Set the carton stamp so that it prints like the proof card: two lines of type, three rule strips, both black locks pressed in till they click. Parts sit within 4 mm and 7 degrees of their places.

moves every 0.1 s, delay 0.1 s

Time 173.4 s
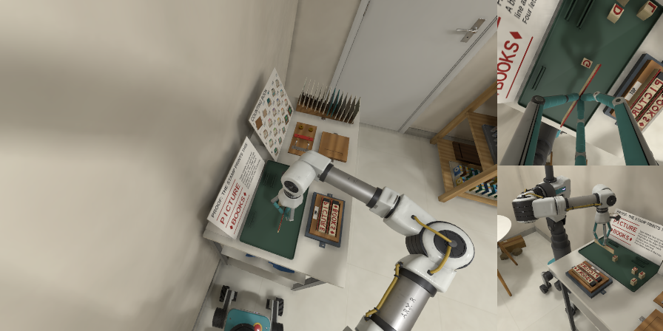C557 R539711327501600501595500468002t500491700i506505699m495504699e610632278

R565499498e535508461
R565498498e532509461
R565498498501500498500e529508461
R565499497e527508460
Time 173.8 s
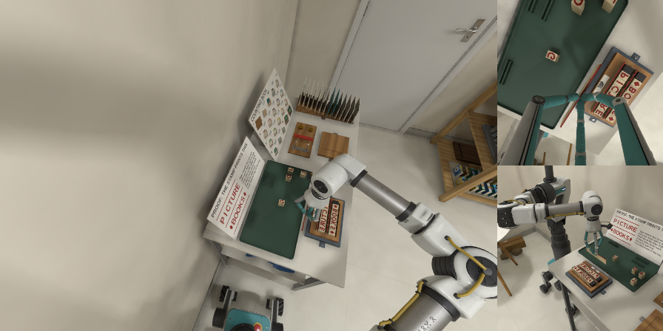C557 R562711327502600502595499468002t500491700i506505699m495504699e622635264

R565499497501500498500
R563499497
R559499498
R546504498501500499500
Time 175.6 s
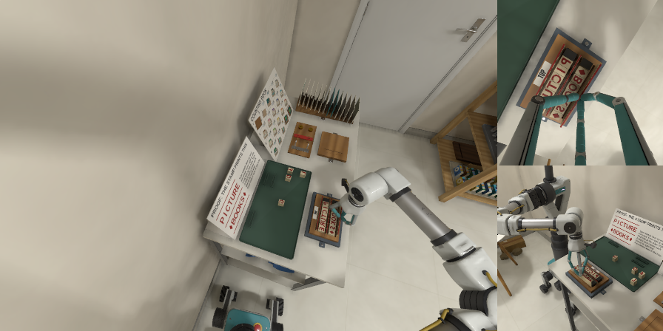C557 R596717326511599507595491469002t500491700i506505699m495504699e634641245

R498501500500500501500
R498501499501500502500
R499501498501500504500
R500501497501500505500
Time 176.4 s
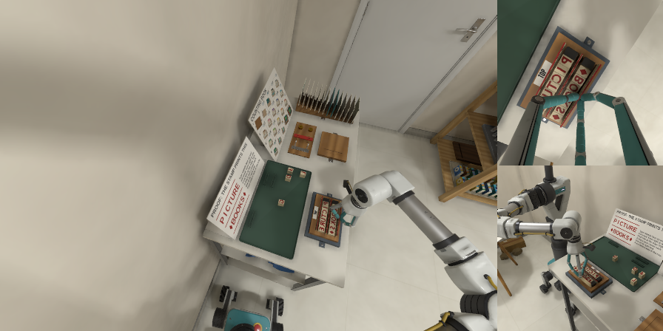C557 R596720326505600506595497469002t500491700i506505699m495504699e635644243

R501501501497500503500
R500499500
hold
hold
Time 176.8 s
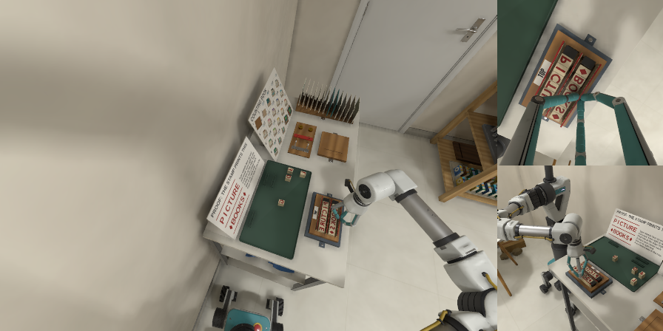C557 R596721326500600502595500469002t500491700i506505699m495504699e635645244

hold
Rt500503499i498498499m501498499
Rt500499500i500500501m501500500
Ri501500500m499500500
Rt500498500i502501500m498501500
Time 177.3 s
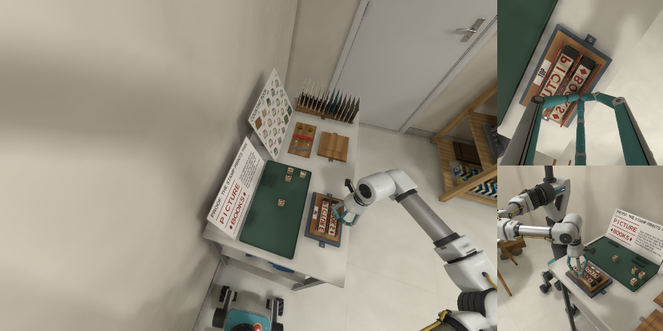C557 R596721326500600502595500469003t500490700i506505699m495505699e635645244

Rt500498500
Rt500497500i503502500m497501500
Rt500495500i506503500m493503500
hold
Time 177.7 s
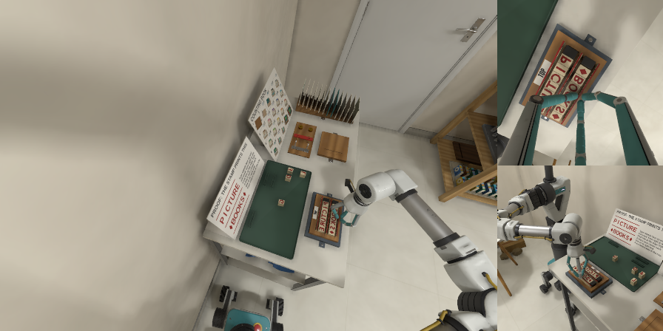C557 R596721326500600502595500469009t500487700i508506699m493506699e635645244

Ri504501500
hold
R499495500m499500500
R499487501e499494500
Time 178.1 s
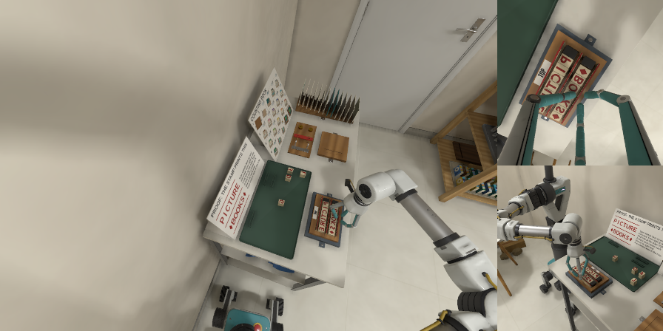C557 R596721326500600502595500469020t500483700i514508699m486508699e635645244

R499482509
R499482523
R499488536499501500500
R499493545498502500500
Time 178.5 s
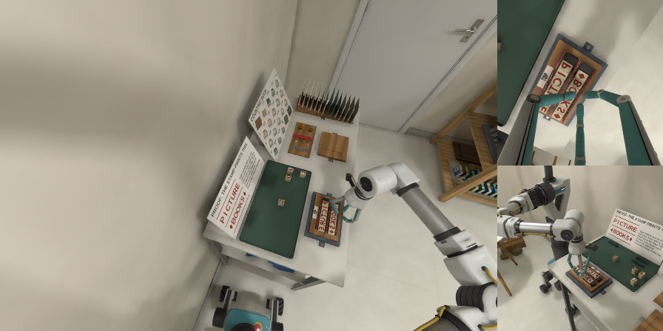C557 R596716331500600502595500469020t500483700i514508699m486508699e633642247

R499496541
R499498530
R500500516
R500500506
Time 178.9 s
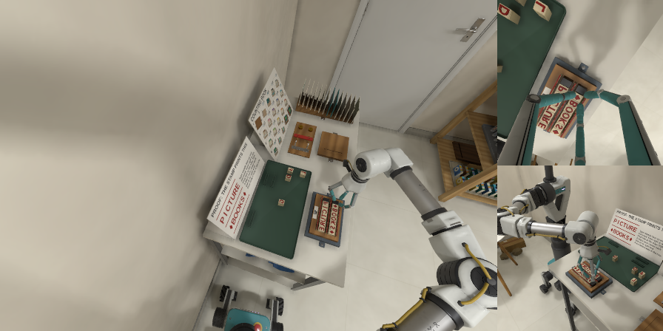C557 R596715344500600500595500468020t500483700i514508699m486508699e627641259

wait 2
R498498499
hold
Rt500505501i499500501m501499501
Rt500526502i495499506m504497506
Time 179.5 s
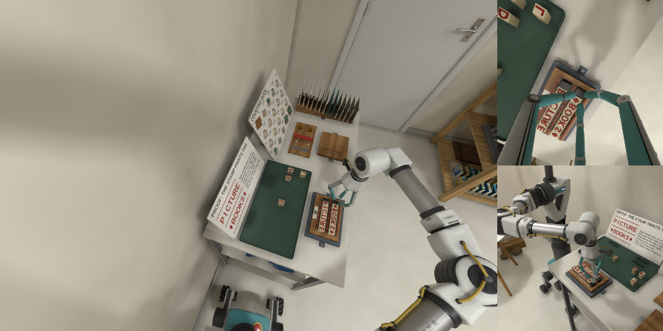C557 R596715345500600500595500468020t500483700i514508699m486508699e626641260

Rt500557495i488498511m509494511
Rt500579478i488499511m509494511
Rt500566471i493501507m510493505
Rt500537477i490497501
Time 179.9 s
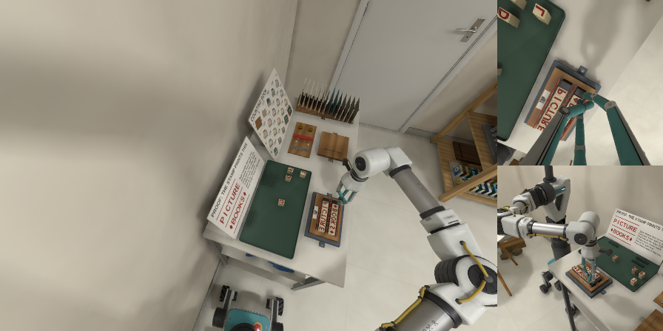C557 R596715345500600500595500468029t500543696i506508711m491504711e626641260

Rt500509493m507496500
Rt500496504i493496498m504499499
Rt500481513i498495490m505500491
Rt500454522i506496466m496506467
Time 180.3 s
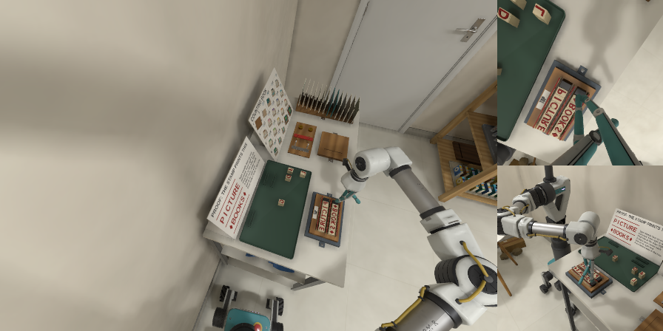C557 R596715345500600500595500468046t500576676i499508713m499497712e626641260

Rt500438520i514501443m487512444
Rt500447511i512500446m483514450
Ri511502468m486512475
Rt500479505i503503488m497507490
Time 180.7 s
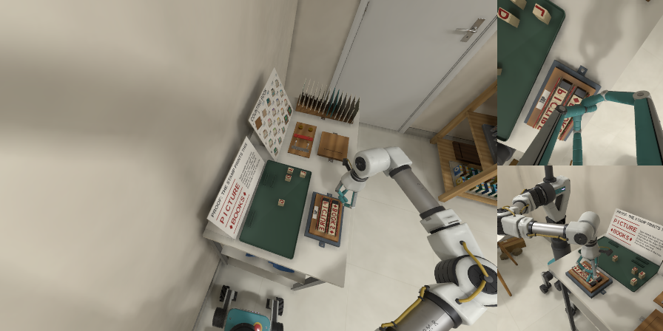C557 R596715345500600500595500468019t500524694i510505660m488500660e626641260

Rt500494500i504502497m497502496
Rt500497500
R499502499
R499507499m500500499
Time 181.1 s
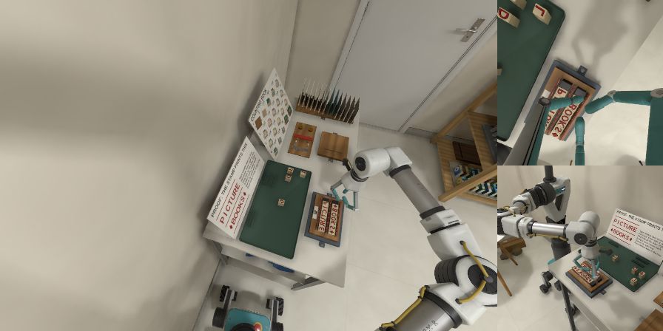C557 R596715345500600500595500468008t500501699i513508646m486508647e626641260

R499512499
R499514499
R499514499
R499511499
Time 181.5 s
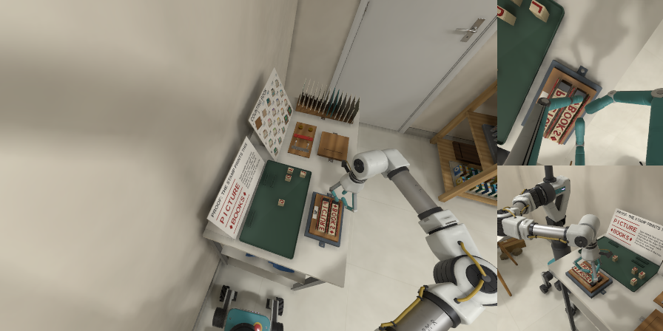C557 R596719345500600500595500468008t500500699i513508646m486508646e626643260

R499509500e499503503
R499507499e499501503
R499508499
R500511499t500498501
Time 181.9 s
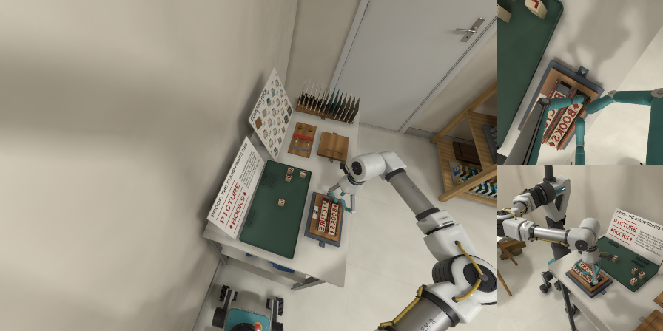C557 R596722345500600500595500468009t500502699i513508646m486508646e627644261

R500513499t500496502
R501515499
R502516498
R503515498
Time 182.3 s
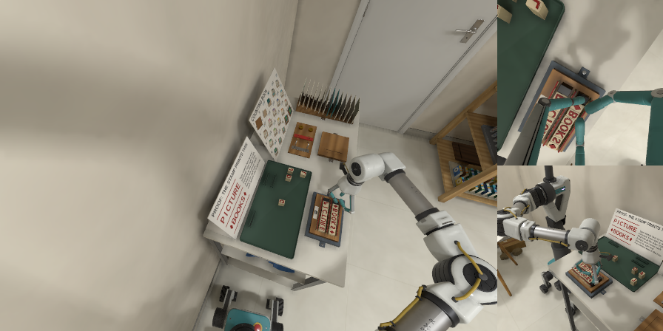C557 R596723346500600501595501468011t500505696i513508646m486508646e627644262

Rt500490506
hold
Rt500488507
Rt500489506
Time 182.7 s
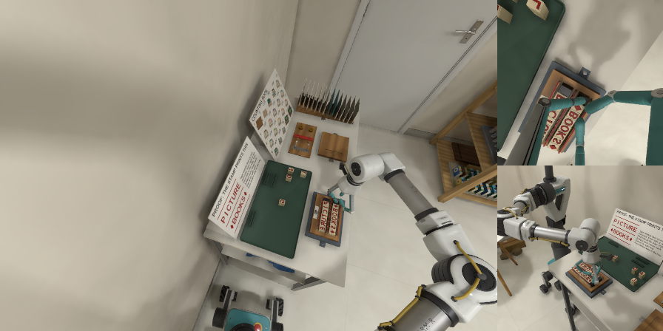C557 R597723346500600501595501468012t500506696i513508646m486508646e628644262

Rt500488506
Rt500487507
R503511498t500486507
R503504498t500485507
R500496499t500484507
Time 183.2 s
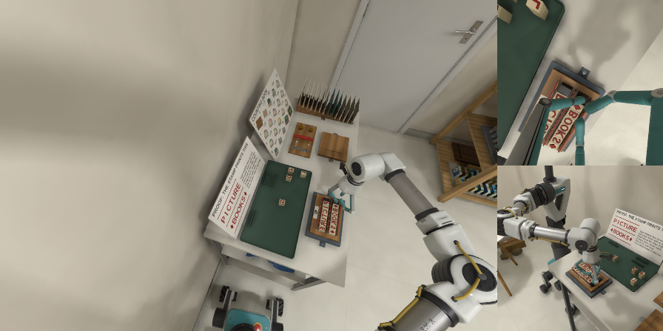C557 R597723346500600501595500468011t500504698i513508646m486508646e628644262

R494487501
R483483504t500487505
R472486507t500492503
R471495507t500504499
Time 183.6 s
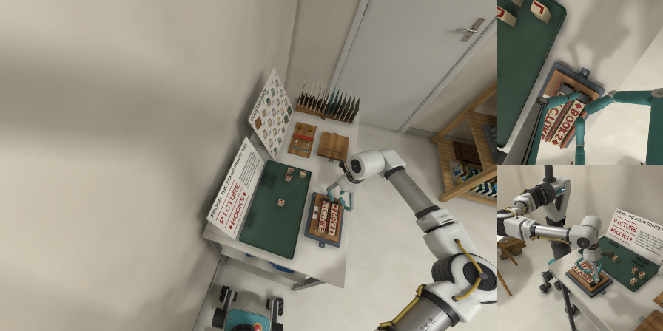C557 R593719346500600500595500468015t500489704i513508646m486508646e625642261

R478505506t500511495
R488510503t500511495
R495510500
R499509499
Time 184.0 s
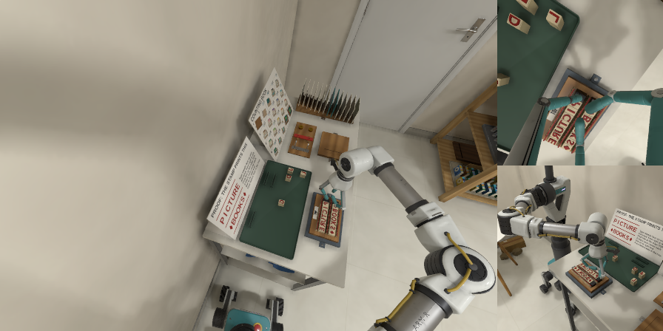C557 R587720348500600500595500468009t500499700i513508646m486508646e623642266

R500508499
R500509499
R500511499
R501513499
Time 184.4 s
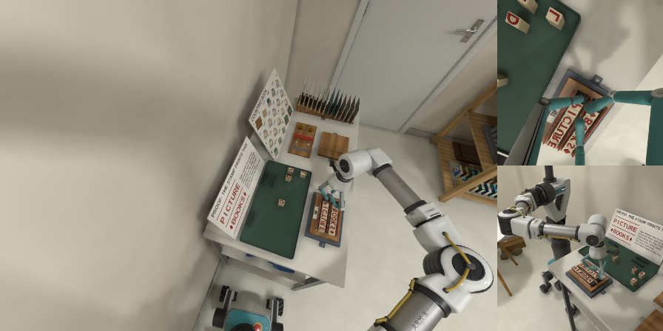C557 R587722348500600501595500468010t500503698i513508646m486508646e623643266

R502516499t500496502
R502517499
hold
hold
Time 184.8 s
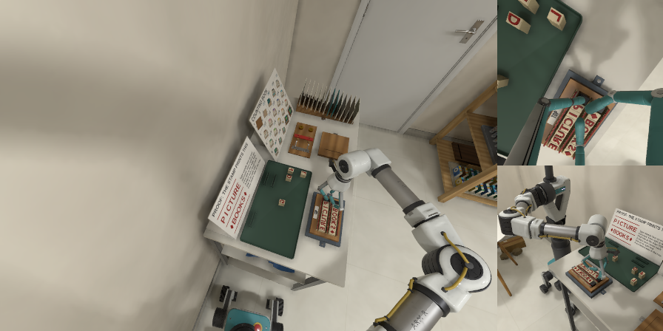C557 R587723349500600501595501468012t500505696i513508646m486508646e624644268

Rt500491506
Rt500490507
Rt500489507
hold
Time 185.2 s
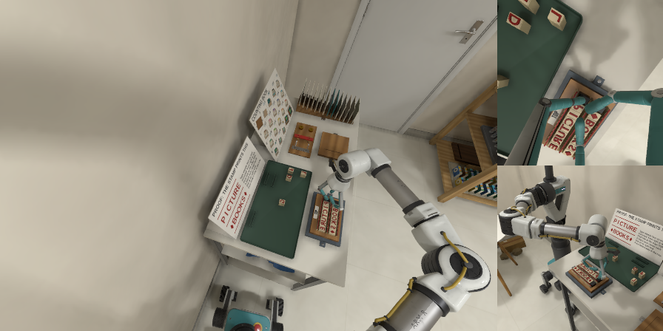C557 R587723350500600501595501468012t500506697i513508646m486508646e624644268

Rt500487506
R504510498t500486507
R504500498t500485507
R504484498e499489499
R501464499t500487505e498483498
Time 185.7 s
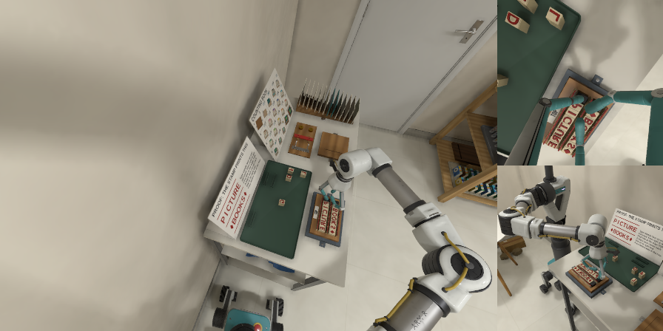C557 R588722349500600500595500468008t500501700i513508646m486508646e624644267

R498446492t500491503e500477493
R497438479t500506497e505477485
R498444466t500510496
R499451457t500509496
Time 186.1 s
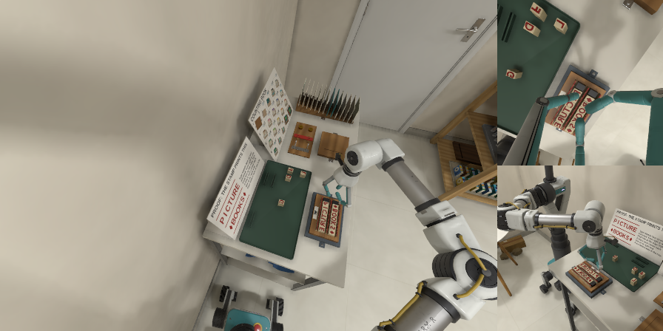C557 R587705344500600501595500468012t500494702i513508646m486508646e623637263

R499461457
R500470463
R499481476
R499490488
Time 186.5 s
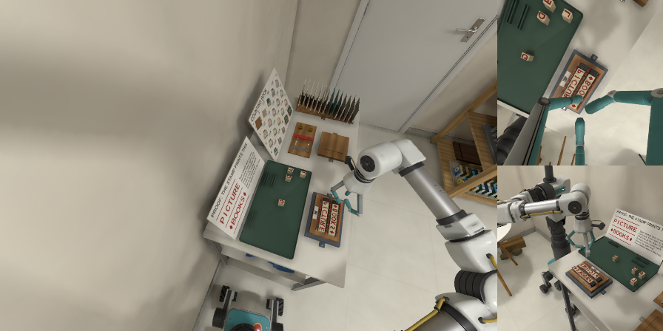C557 R587692331500600501595500468008t500500700i513508646m486508646e628632253

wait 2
R498499499
hold
Rt500495502i502501505m499501505
Rt500472507i513507528m487508528
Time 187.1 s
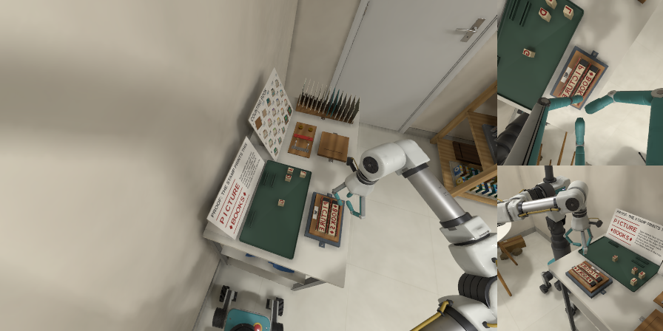C557 R587691329500600500595500468008t500500700i513508646m486508646e629632251

Rt500438507i539522548m461522548
Rt500425500i555532544m445532544
Rt500437492i546527522m454527522
hold
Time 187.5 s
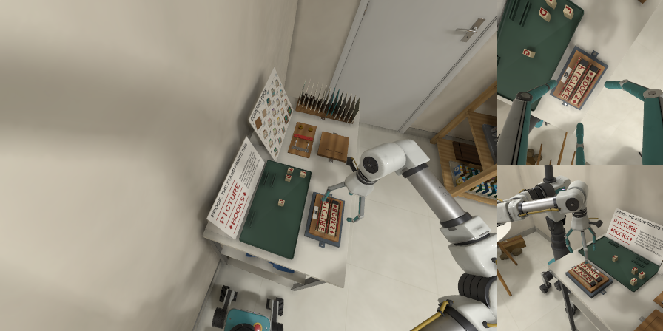C557 R587691329500600500595500468135t500426706i564537699m436537699e629632251

Ri513507499m487507499
hold
hold
Ri501501500
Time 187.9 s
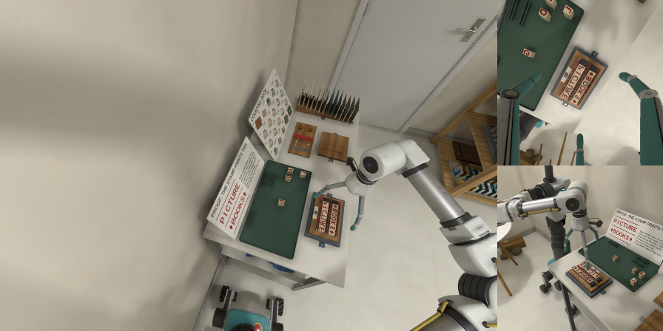C557 R587691329500600500595500468175t500404699i583548699m417548699e629632251

hold
hold
hold
hold
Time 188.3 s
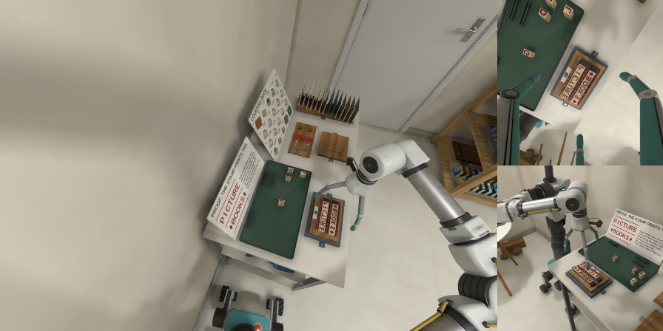C557 R587691329500600500595500468175t500404699i583548699m416548699e629632251

hold
hold
hold
hold
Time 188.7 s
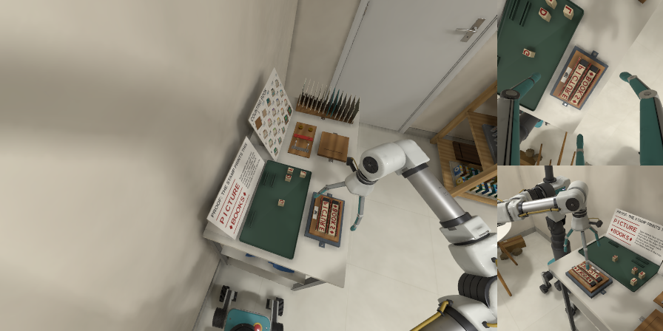C557 R587691329500600500595500468175t500404699i583548699m416548699e629632251

done
